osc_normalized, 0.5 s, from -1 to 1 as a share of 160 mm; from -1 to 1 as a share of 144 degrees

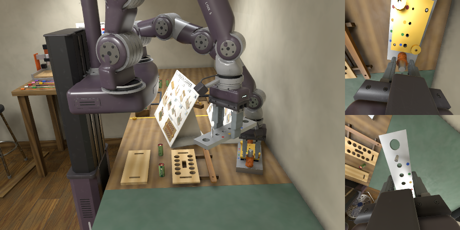R 352 -300 1161, 0 0 -100, 63 -78 0, 50. L 499 -61 935, 0 0 -100, 97 -26 0, 35. Base. Camera 210 -966 1488, -1 92 -39, 100 -1 -3

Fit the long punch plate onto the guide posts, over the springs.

[0.007, 0.028, -0.011, 0.001, 0.001, -0.014, 0.20, -0.157, 0.246, 0.592, 0.001, 0.000, 0.003, 0.26, 0.000, 0.000, 0.000]
